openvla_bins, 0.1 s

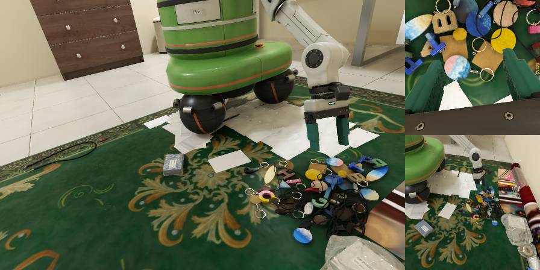R 340 22 618, 16 98 13, -98 18 -10, 72. Camera 448, -13 -86 -49

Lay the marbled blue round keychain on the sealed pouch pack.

134 131 132 127 121 125 195
